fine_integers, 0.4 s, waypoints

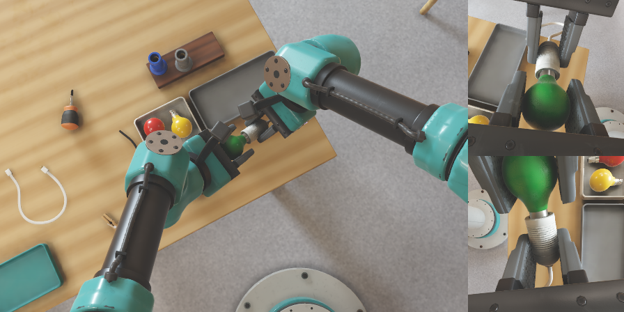R 643 -27 175, -13 56 -82, 96 29 4, 27. L 625 32 189, 26 -77 -57, -96 -27 -7, 44. Camera 490 86 964, 15 -6 -99, -36 -93 0
64344,-2682,17533,-15501,-21166,-5407,2709,62531,3159,18890,18980,-14922,10525,4352

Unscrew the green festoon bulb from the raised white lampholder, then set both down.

64309,-2687,17485,-15474,-21173,-5382,29,62366,3156,18905,20387,-7486,5609,3750
